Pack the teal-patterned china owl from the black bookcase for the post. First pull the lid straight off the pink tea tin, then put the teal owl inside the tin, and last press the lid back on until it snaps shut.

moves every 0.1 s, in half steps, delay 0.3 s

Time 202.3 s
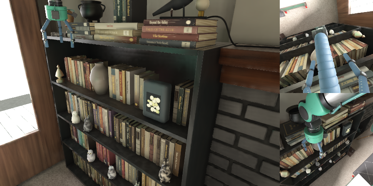C521 R394530502492599513403490521128e362396387

hold
R496502498503488495500
R489510494506468489500
R483516493510452482500
R480520491512442479500
R479520488511434476500
R480520491512434474500
R482520495511434476500
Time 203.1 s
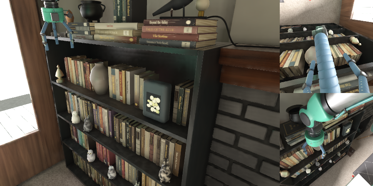C521 R392532501498599517400499494128e360395384

R485518499509434475500
R491516504506436472500
R496518507503438470500
R501514514501438469500
R505514516499438468500
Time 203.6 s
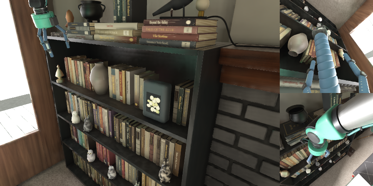C521 R387538500508596527426524437128e356394378

R505514516500438466500
R504514518500438466500
R504512518500440466500
R504512518499442468500
R503512515500446470500
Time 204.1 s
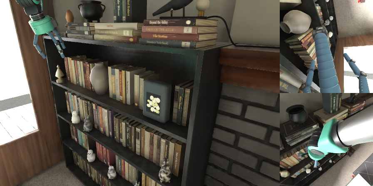C521 R387542504518592535485538409128e354395379

R504510514500454475500
R503508511500464479500
R501506510500472484500
R500504504501482489500
hold
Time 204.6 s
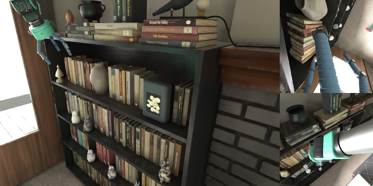C521 R388545508523586545541533415128e354397381

hold
R500498500500500500500
hold
R500500500500500500474
R486498513500498500500
R467498532499496502500
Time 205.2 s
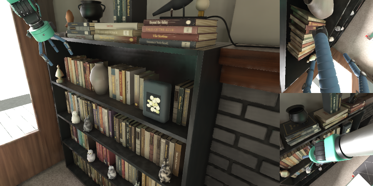C521 R388546509523585548553530421128e354397381

R445498550497494501500
R433498564497492501500
R426498569499490502500
R425498571499490502500
R426498569499490502500
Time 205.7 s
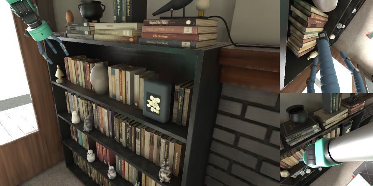C521 R380546517521585547556529422101e353398386

R423498570498490504500
R426498569498490504500
R425496571501490503500
R424498568501490503500
R426498569499490502500
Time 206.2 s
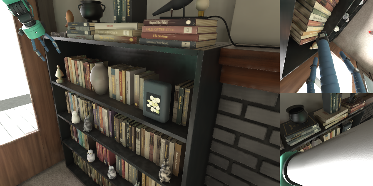C521 R359545536516587547562528426102e348402399

R428498570499490502500
R428498565500490504500
R436496558501492503500
R447496551499492502500
R455498541499494502500
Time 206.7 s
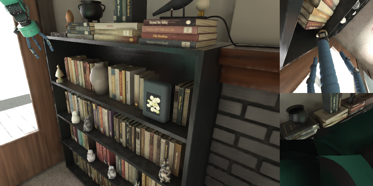C521 R339545555512588546568527431102e341409414

R466498534501496503500
R478500520502496501500
hold
hold
R501498498
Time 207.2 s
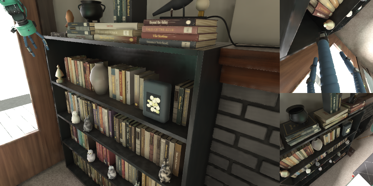C521 R327545567508589546570527434102e336415424

hold
hold
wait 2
R521498478499496497488
R546496454497490494500
R565492435496486491500
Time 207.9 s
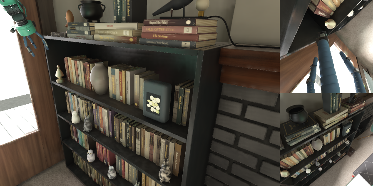C521 R325544567508588546571528435102e336415424

R571494429495486488500
R574496427493486487500
R575494425493486487500
R575496425493484487500
R577496426494484485500
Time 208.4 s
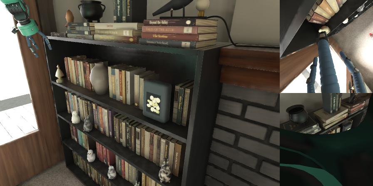C521 R338544555509589546579522442102e341409414

R576494428494486485500
R576496428493486487500
R574496427493486487500
R577496426493486487500
R576494428493486487500
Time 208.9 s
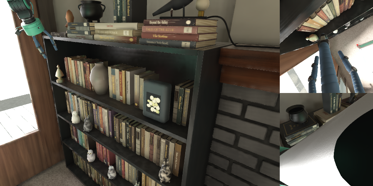C521 R359543535513589544588510454090e348401399

R578496429493484487500
R578496429492486486500
R578494429492486486500
R580494430492486486500
R582496429492486489500
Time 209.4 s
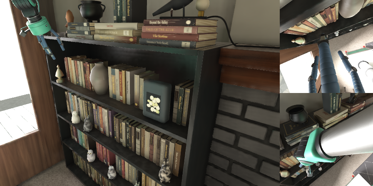C521 R377541517516589542594499466090e353396385

R581496431492488489500
R580494432492488486500
R581494431492486486500
R583494432491486488500
R583494432491488488500
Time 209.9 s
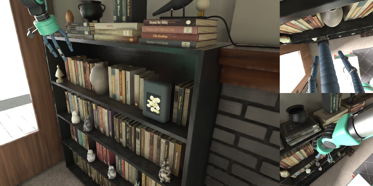C521 R401541495520590539597486482090e356392373

R582496433491488488500
R584494434491488488500
R585496432491488488500
R584494434491488488500
R586494435489488487500
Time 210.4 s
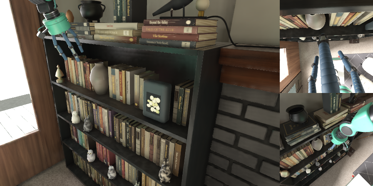C521 R423539477524590536597475497090e358391364

R587494433489488487500
R585496432491490488500
R584494434491490488500
R581496440491490488500
R570496447492490489500
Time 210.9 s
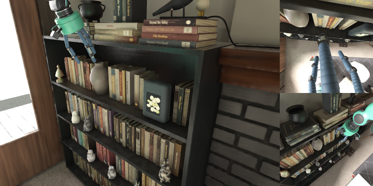C521 R445538459529590533593466512090e360390360

R560496453493492492500
R550496463493494492500
R538498473494496494500
R519498486497498496500
R507498495
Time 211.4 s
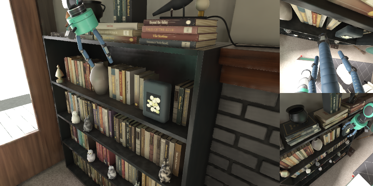C521 R463537444533589531589460523090e364390358

hold
hold
hold
R502498501
hold
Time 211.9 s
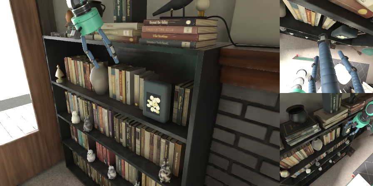C521 R470537439535589529587458527090e365390358

R502500501
hold
hold
hold
R512502491495490497532
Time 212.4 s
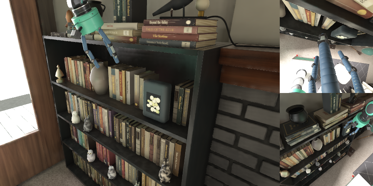C521 R470537439535589529587457526090e365390358

R528504479490480492500
R540508469487474491500
R543508467483470489500
R544510465483470489500
R545510463483470489500
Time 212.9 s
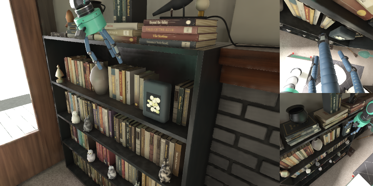C521 R474538436535589529582456537090e367391358

R545508463483468489500
R544510465483468489500
R545510463483470489500
R545508463484470487500
R544508465484470487500
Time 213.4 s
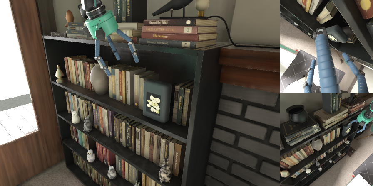C521 R485540428536590526564456563121e373392359

R543508467483472489500
R539508471485474490500
R532508474487478491500
R526504478490484492500
R519502486494488494500
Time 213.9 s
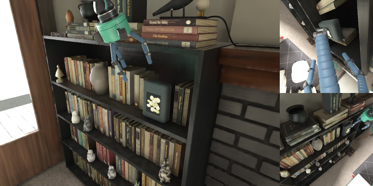C521 R498543418538590523535463586121e380395360

R511502492
R504500497498498499500
hold
hold
R509524487503506499493
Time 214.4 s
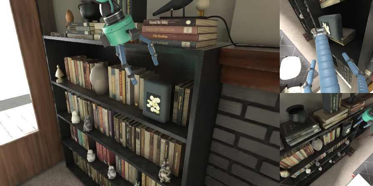C521 R504544414539589523522467592121e384396360

R522552476507514499500
R531574469509518500500
R535580465509520500500
R536584460509520500500
R536586458509520500500e566544504
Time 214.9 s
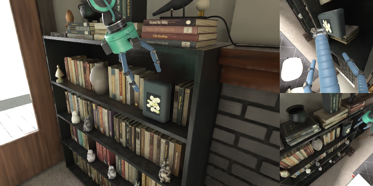C521 R507552410540589523528464589122e388398360

R535582462509520500500
R533578465509520500500
R533578465508520498500
R535580462508520498500
R535584462510522499500
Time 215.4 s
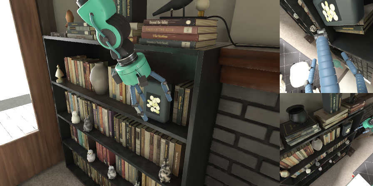C521 R517574400543588523544458579115e405410361

R536584460512522500500
R535584462510522499500
R536584463509522500500
R535584465509520500500
R535580465510520499500
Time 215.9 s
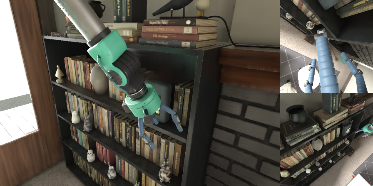C521 R526597390546586522559452565115e410434358

R530570466508518498500
R527560471507516499500
R521548478505514498500
R516538484504510497500
R510522490
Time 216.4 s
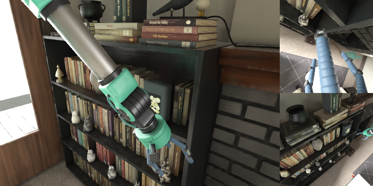C521 R536619380549585520570448549115e416458354

R505508496501502498500
hold
hold
R484502500501510507500
R469502499499518513500
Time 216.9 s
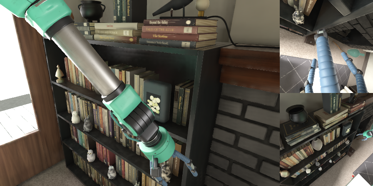C521 R539626377551584520572446543115e418468353

R464502499499520515500
R463504500498520517500
R466504500498520517500
R470502500499516513500
R475502500499514511500
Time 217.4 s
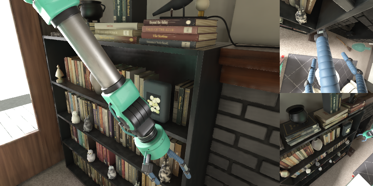C521 R532626377545588514581453534115e424459355

R477502501499512511500
R481504501499510511500
R479502497499512511500
R479502500500510509500
R482508504501508507500
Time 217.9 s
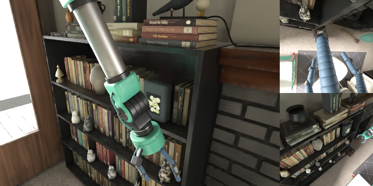C521 R525627377537593507590462522115e439446361

R483502502502508505500
R485504503501508507500
R486506504501508507500
R485506503499508506500
R484502505500508504500
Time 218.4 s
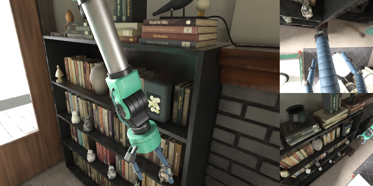C521 R521627377531595504594468513115e448440364

R487508507503508504500
R492508510
R492510511503502499500e499508506
R491512513503502499500e501508507
R488512514503504499500e502508508
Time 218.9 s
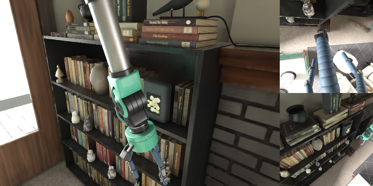C521 R517629379527596503596473506115e454438367

R490512518505504498500e504508509
R491512516
R494512515505502498500
R493512517505504498500
R494510515
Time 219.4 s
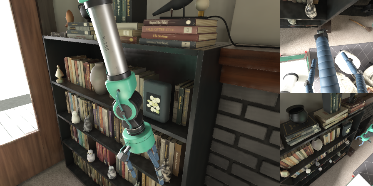C521 R515632382528596505596472503115e454440369

R493510512503502499500
R490518522505504498500
R477538547512510495500
R467560569517512493500
R461568579520514493500
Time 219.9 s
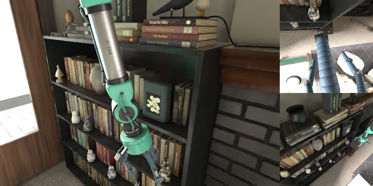C521 R513636386529595507596471500115e455443371

R461566579521514491500
R461566579521514491500
R464566578521514491500
R464566578521512491500
R462566577521512491500
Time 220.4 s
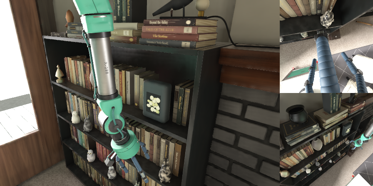C521 R504652405536592518593467483115e459456384

R463564576521512491500
R466560570520512493500
R471554562517512493500
R476546553515510494500
R480536541512506495500
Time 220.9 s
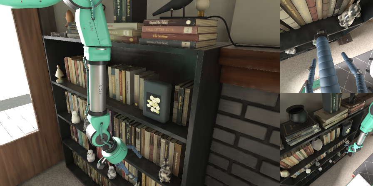C521 R495668424545585528587465467115e459478403

R486524529509504496500
R494512515
hold
hold
hold
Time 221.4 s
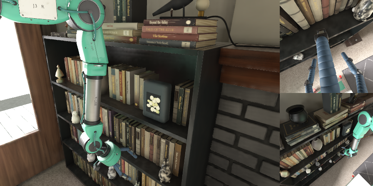C521 R489680438551579534583466455115e456494416

hold
R479500518502500501500
R457502538505498503500
R441502554506496506500
R433502559506494506500
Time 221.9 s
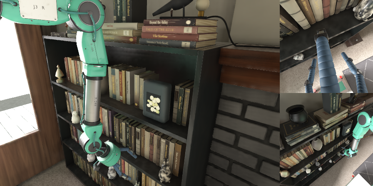C521 R488680438551579534583466455115e455494416

R429502564506494506500
R427504567508494507500
R429504566508494507500
R428504565507494508500
R431504560507494508500
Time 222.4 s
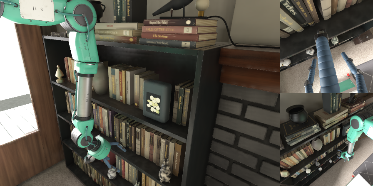C521 R471681454546579540586472456115e445495429

R434502557508494507500
R443502551506496506500
R454502543504496505500
R463502534504496505500
R471502528
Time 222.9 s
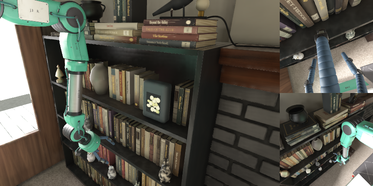C521 R452682471539579547589480459115e431497443

R485500515504498502500
R495498504502498501500
hold
hold
R472504496505506507500
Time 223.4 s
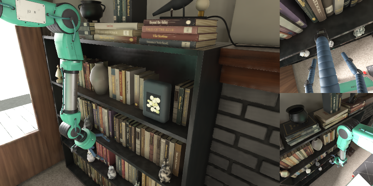C521 R444683478537579550590484460115e423497449

R446506495508512514500
R434506496510514515500
R438508496510514515500
R448508494508512514500
R461504497506510510500
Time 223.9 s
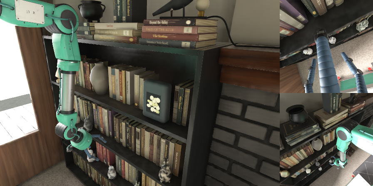C521 R438683477535579551589490456115e420498451

R479502497
R493500501502500501500
hold
Re509504505
hold
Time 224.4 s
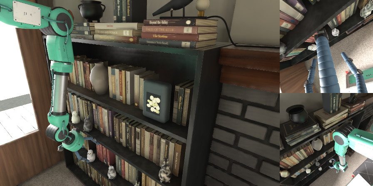C521 R426685476532579552584501446115e413500455

R501500498
hold
hold
R512488502501496485513
R525476505502490467500
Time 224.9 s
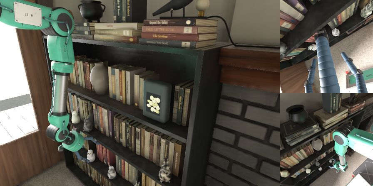C521 R426685476532579553585502447115e414501455

R533470507502488455500
R537466507503486449500
R539462508502484446500
R542462507503486445500
R540460506504486443500e499558511
